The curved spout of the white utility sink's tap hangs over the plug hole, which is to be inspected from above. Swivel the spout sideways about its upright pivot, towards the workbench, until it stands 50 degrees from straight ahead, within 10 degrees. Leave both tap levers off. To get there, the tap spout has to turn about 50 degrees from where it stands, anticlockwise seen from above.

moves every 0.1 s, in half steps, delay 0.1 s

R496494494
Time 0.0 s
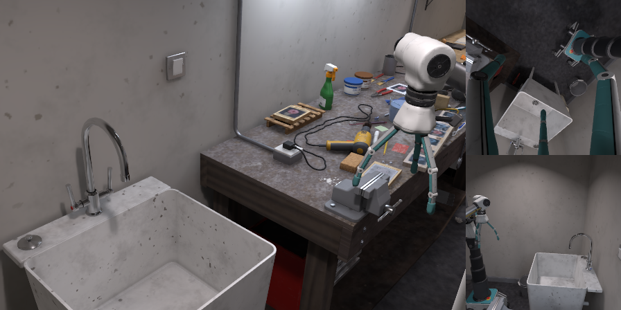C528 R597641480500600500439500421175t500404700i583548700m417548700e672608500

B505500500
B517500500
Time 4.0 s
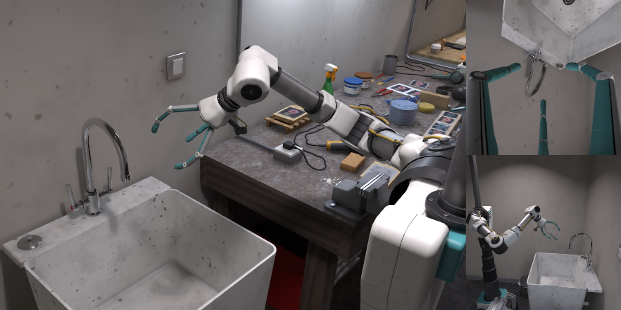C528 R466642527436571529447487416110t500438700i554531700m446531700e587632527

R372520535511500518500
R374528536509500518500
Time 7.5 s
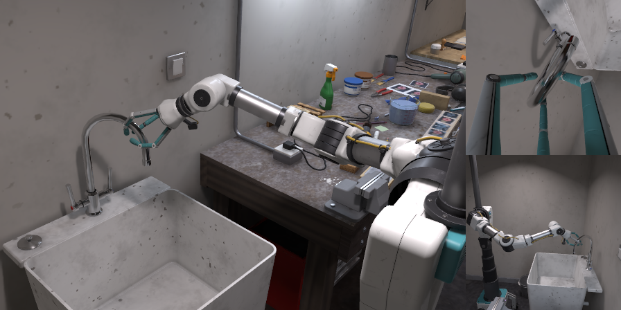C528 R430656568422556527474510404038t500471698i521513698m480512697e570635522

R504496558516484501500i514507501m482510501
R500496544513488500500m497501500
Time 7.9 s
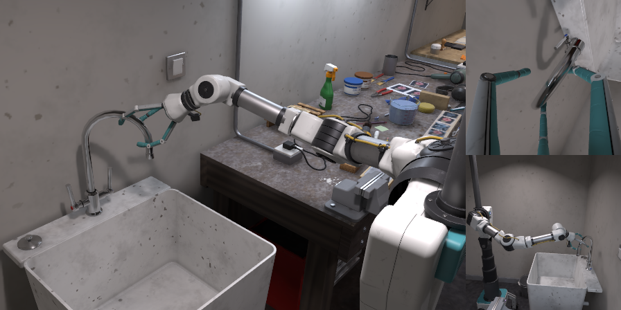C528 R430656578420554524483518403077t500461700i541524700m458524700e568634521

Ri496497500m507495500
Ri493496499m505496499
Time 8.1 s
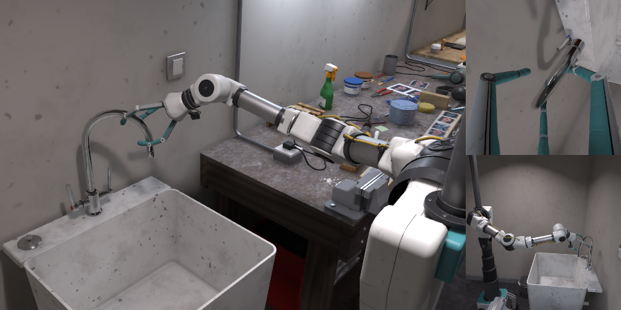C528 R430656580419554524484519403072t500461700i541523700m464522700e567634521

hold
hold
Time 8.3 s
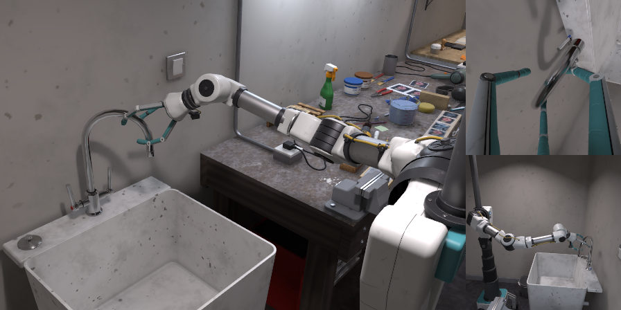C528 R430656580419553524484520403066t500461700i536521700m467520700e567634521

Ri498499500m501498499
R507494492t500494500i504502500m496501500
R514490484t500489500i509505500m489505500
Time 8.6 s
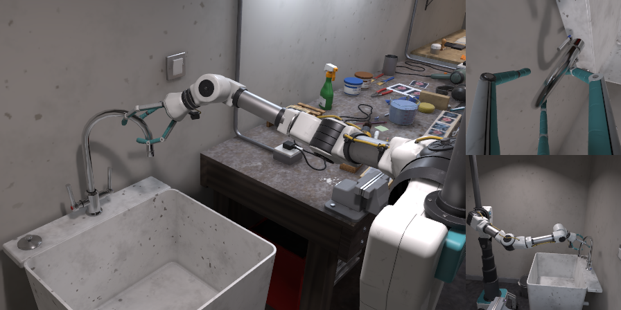C528 R430656580419553524484520403064t500461700i535520699m468519699e567634521

R528480474t500484500i513508500m481509500
R543470466t500483500i515509500m481510500
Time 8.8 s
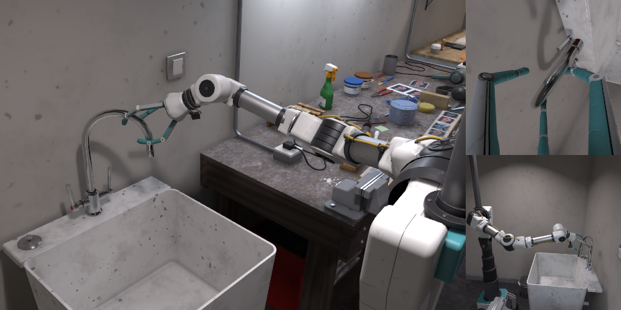C528 R431655579419553524484520403074t500455700i538522700m464521699e568634521

R561456464t500483500i515509500m484510500
R578444463t500483500i515509500m487509500
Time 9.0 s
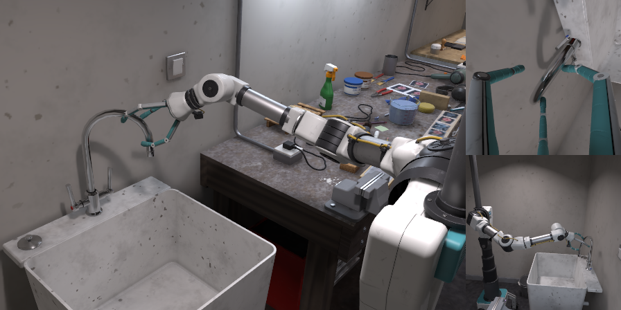C528 R433654578419553524484520403092t500447700i545526700m454526699e572635523

R591438463t500483500i515509500m487508500
R598434466t500483500i515509500m486508500
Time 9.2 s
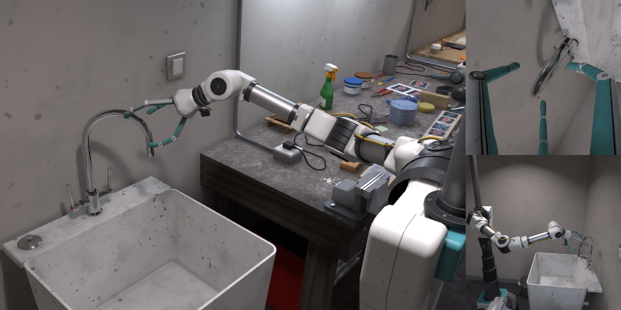C528 R439649574419553525484520403121t500433700i557533700m442534700e579634525

R591438467t500484500i515509500m485508500
R575448472t500484500i515508500m485509500
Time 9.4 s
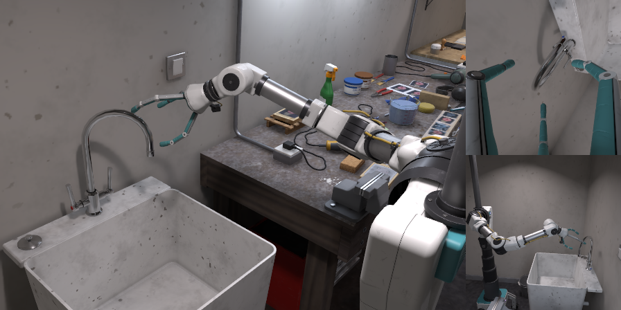C528 R447644572419553525484520403143t500421700i567539700m433539700e587633527

R549464479t500488500i511506500m489507500
R525478487
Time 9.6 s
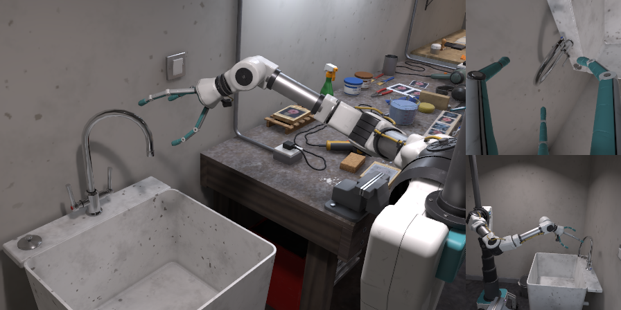C528 R455640570419553525484520403167t500410700i578545700m422545700e594632528

hold
hold
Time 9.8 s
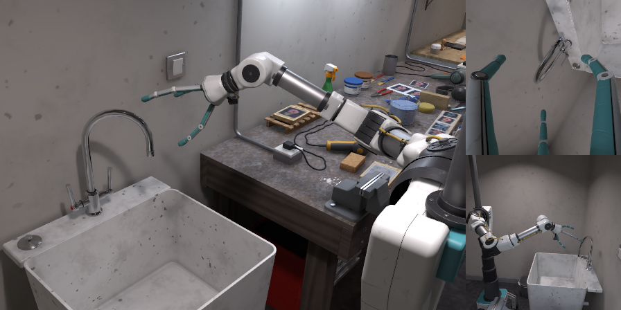C528 R457638569419553524484520403175t500405700i583548700m417548700e597631528

hold
hold
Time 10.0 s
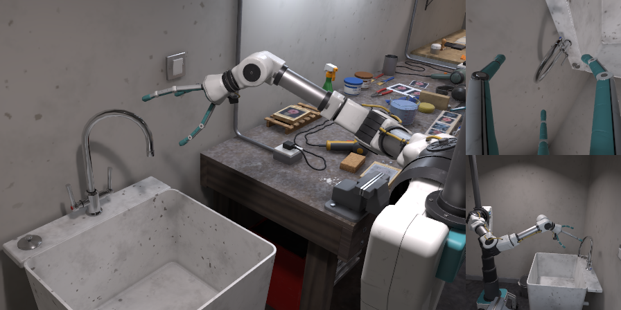C528 R458637568419553524484520403175t500404700i584548700m416549700e597631528

hold
hold
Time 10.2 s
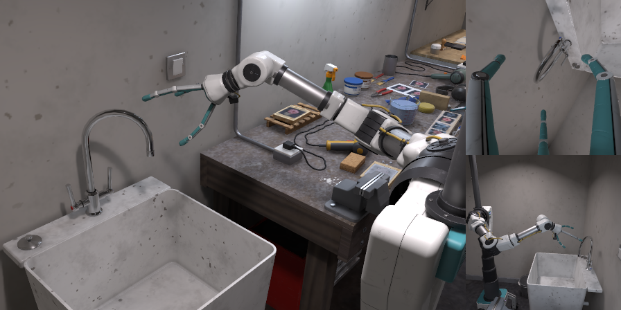C528 R458637568419553524484520403175t500404700i584548700m416549700e597631528

hold
hold
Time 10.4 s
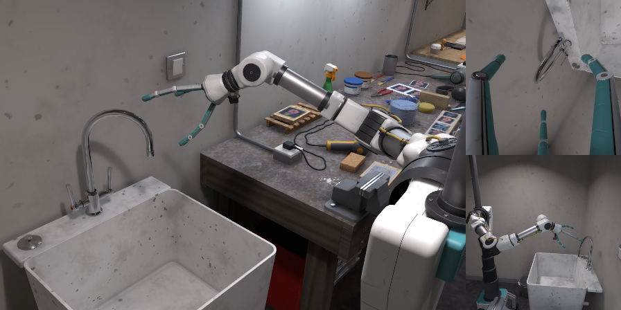C528 R458637568419553524484520403175t500404700i584548700m416549700e597631528

hold
hold
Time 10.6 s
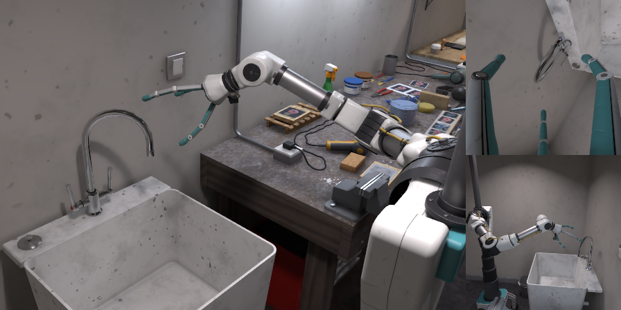C528 R458637568419553524484520403175t500404700i584548700m416549700e597631528

done
